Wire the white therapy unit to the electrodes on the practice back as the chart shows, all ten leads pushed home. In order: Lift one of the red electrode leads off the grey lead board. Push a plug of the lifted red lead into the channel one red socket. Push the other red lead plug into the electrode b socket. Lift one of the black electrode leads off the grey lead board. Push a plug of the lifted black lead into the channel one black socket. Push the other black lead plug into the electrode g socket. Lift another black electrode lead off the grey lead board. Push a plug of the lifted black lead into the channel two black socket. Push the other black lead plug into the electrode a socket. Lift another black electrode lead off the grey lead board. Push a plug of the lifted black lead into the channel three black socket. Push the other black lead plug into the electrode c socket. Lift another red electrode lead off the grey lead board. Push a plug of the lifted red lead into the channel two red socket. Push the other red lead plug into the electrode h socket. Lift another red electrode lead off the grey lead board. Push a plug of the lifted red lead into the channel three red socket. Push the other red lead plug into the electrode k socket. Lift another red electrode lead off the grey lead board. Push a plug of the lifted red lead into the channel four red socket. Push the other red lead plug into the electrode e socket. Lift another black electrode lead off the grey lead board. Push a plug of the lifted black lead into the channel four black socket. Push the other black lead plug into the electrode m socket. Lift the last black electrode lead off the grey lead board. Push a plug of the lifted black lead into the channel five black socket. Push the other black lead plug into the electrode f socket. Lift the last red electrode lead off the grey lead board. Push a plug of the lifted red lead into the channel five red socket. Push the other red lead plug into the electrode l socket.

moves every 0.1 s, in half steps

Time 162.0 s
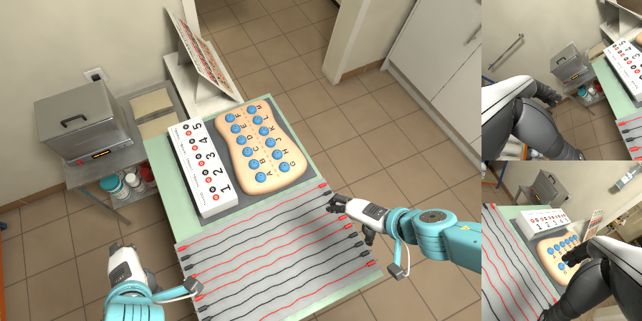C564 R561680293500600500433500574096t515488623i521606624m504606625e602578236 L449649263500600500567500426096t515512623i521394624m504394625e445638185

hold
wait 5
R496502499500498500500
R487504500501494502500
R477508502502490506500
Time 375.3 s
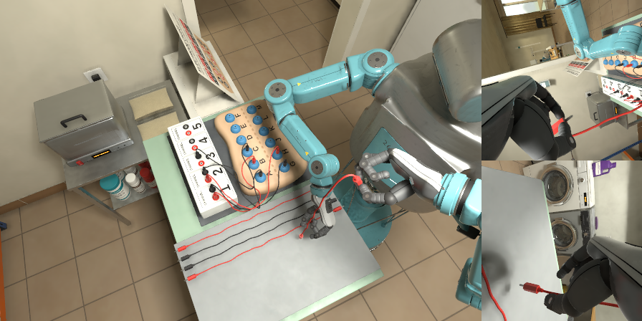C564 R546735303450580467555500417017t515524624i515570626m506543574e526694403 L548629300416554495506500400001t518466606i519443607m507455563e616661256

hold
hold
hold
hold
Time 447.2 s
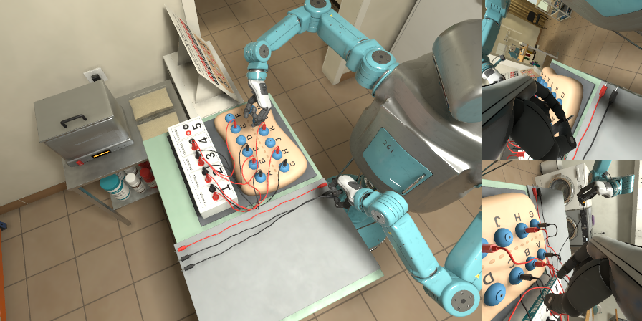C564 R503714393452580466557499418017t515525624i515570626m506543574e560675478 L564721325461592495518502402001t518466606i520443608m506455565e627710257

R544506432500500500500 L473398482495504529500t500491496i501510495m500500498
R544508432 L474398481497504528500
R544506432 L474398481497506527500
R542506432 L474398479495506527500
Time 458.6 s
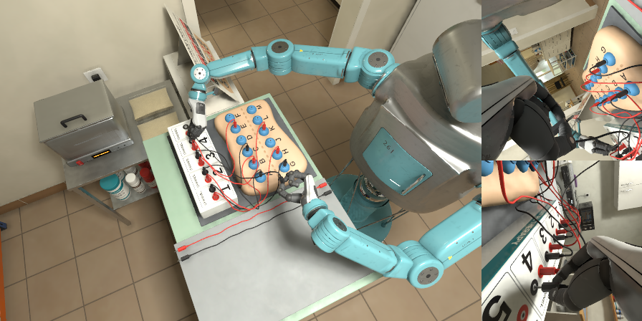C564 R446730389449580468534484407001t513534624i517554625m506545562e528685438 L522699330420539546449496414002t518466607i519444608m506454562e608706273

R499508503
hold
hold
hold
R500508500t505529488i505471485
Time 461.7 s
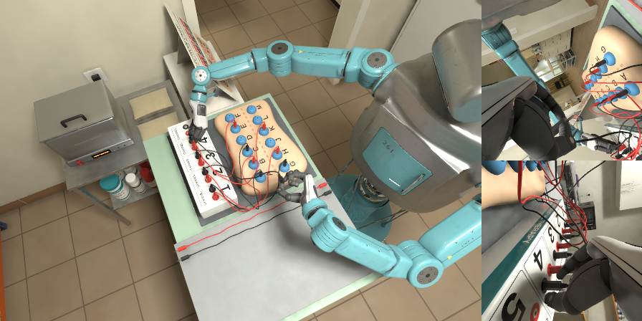C564 R446733390449580468534485407014t515526624i516567624m506544574e528687438 L522699331420539546449496414002t518466607i519444608m506454562e608706273

R508456499
R511442502i499506501
R513428506i500499501
R518418504499500498500i500496500
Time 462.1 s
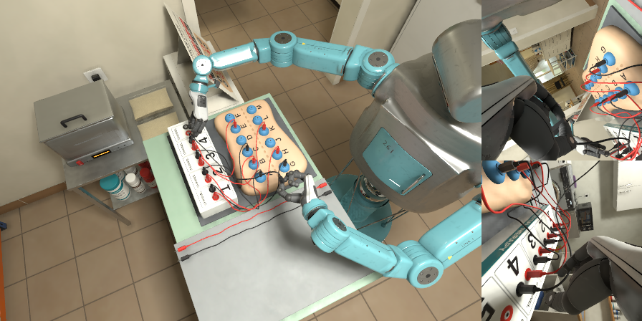C564 R449719390449580468534485407017t515526624i515573626m506544574e530682444 L522699331420539546449496414002t518466607i519444608m506454562e608706273

R527414497499502498500i500494500
R544424481499504496500
R560438465498508494500
R573450449497510492500e528478545
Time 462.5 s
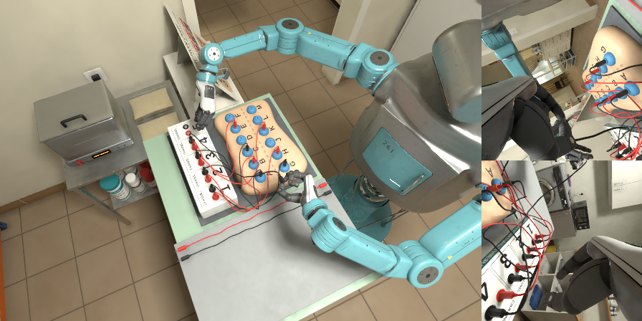C564 R459704385450581470529484406014t515526624i515568626m506544574e534677453 L522699331420539546449496414002t518466607i519444608m506454562e608706273

R579456441497510491500
R584460437499510490500
R585462439499510490500
R583460440497512491500
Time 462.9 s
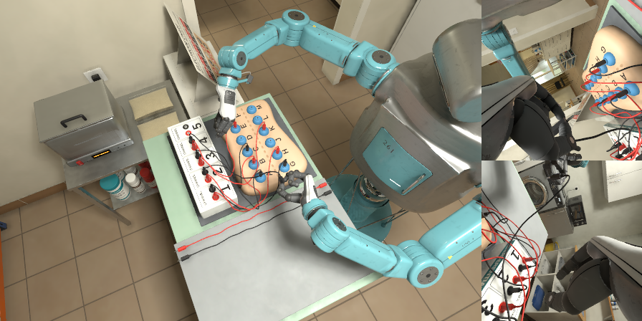C564 R477696373453584473520481404014t515526624i515568626m506544574e539673459 L522699331420539546449496414002t518466607i519444608m506454562e608706273

R582458438496512489500
R584458437498510488500
R584458437499510490500
R583460440499512490500e486476479
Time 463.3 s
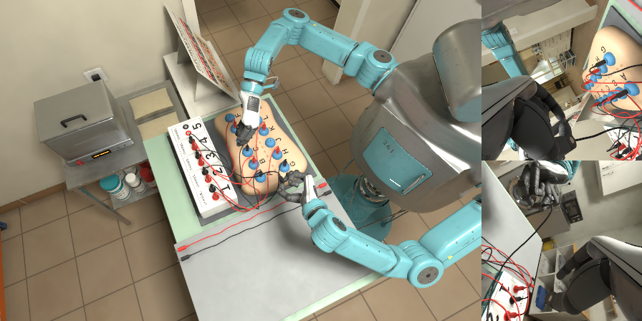C564 R495687359456587476511479403014t515526624i515568626m506544574e538670458 L522699331420539546449496414002t518466607i519444608m506454562e608706273

R583460440497512491500e481472470
R583460440497512491500e478472461
R582460438499512490500e477466451
R582458438499512490500
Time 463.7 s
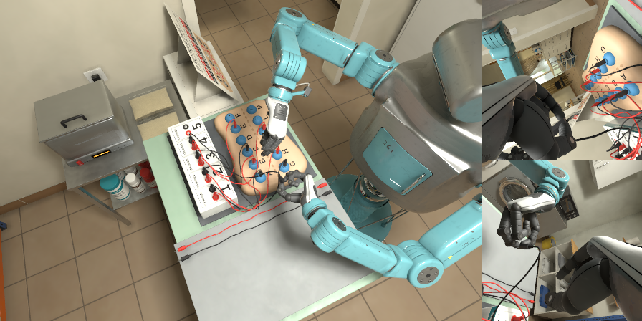C564 R512678346460589479500477403014t515526624i515568626m506544574e533664450 L522699331420539546449496414002t518466607i519444608m506454562e608706273

R581462440499510490500
R568474447497510491500
R552494454497508492500
R527522467
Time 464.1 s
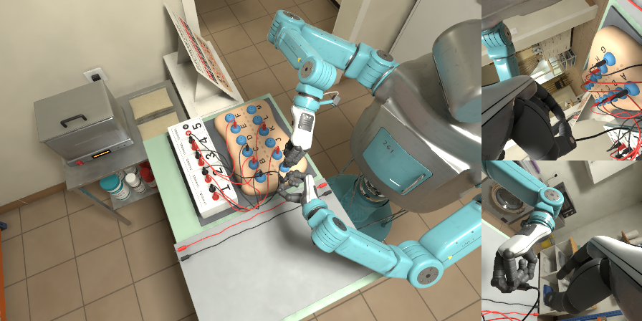C564 R526675335464591480493476403014t515526624i515568626m506544574e529657437 L522699330420539546449496414002t518466607i519444608m506454562e608706273

R504542480499502498500
R494542489
R494530494
R495516498
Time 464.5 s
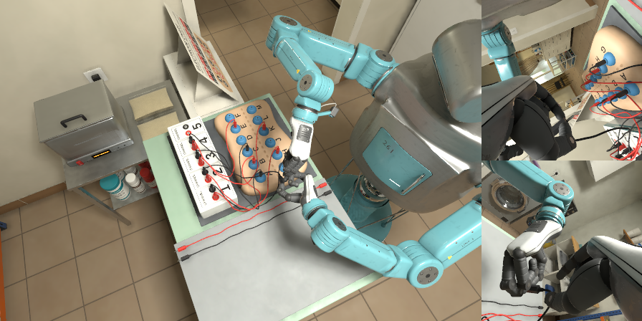C564 R525682333464591480492476403014t515526624i515568626m506544574e528660435 L522699331420539546449496414002t518466607i519444608m506454562e608706273

R498506501 Lt500488495i503513491
hold
hold
R499512492507500502500
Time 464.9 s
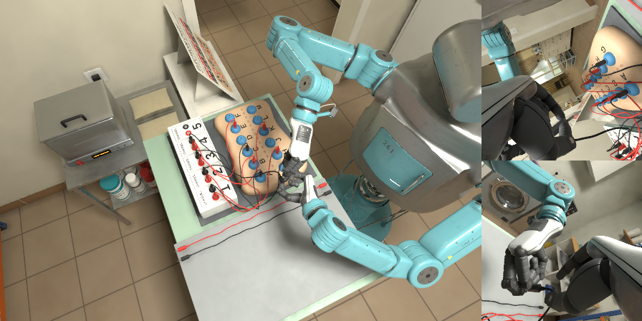C564 R525683333464591481492476403014t515526624i515568626m506544574e528660435 L522699331420539546449496414002t518466607i519444608m506454562e608706273

R499526485512498504500
R497538484510498503500e495498479
R494540489505500502500
R494536494
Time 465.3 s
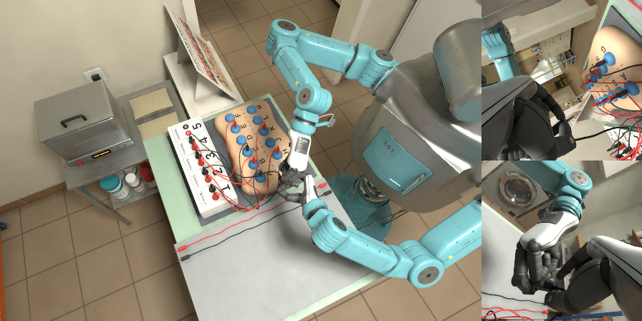C564 R524690331462592486493482402014t515526624i515568626m506544574e526660431 L522699331420539546449496414002t518466607i519444608m506454562e608706273

R496528495500500500500
R497516497
hold
hold
hold
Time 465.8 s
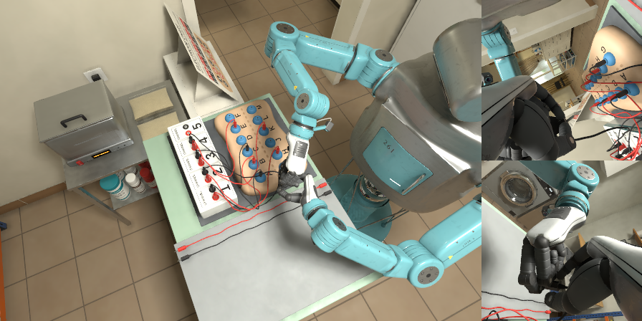C564 R523693330462591486493482402014t515526624i515568626m506544574e526662431 L522699331420539546449496414002t518466607i519444608m506454562e608706273

R500500500500502500500t499502500i500496500
R500500500501504502500t500505500i501494500
Ri501494500
Rt500505500i501494500
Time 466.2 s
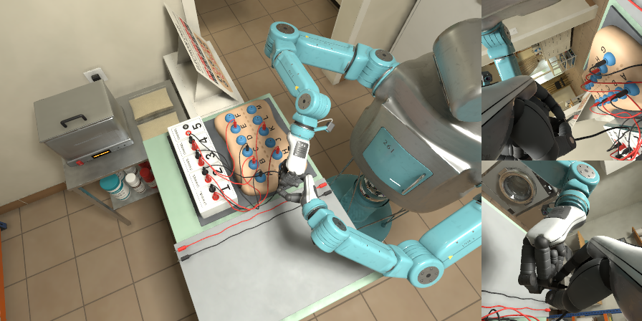C564 R523693330461591487491482402008t515530624i516563626m506544574e526662430 L522699331420539546449496414002t518466607i519444608m506454562e608706273

Rt500505500i500494500
Ri500494500
Rt500505500i500498500
Rt500505500i500499499
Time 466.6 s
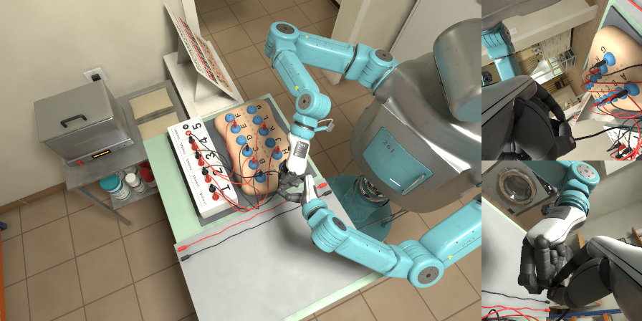C564 R523693330461591487492482402002t515534625i516559626m506544574e526662430 L522699331420539546449496414002t518466607i519444608m506454562e608706273

Rt500506498i501491497m500500499
Rt501511496i503484495m500500497
Rt502516493i504479492
Rm500500497
